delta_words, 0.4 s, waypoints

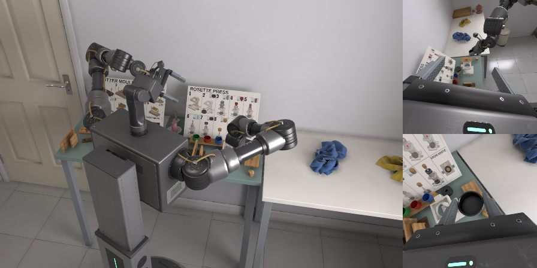R 249 1190 1444, 38 67 63, 86 0 -51, 57. L -88 880 1453, 87 50 -4, -25 37 -90, 110. Base. Camera 1368, 1 61 79, 100 -1 0

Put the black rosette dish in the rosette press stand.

R left 47 down 81 near 21 ccw 14 close 10 L right 1 near 1 B500500500
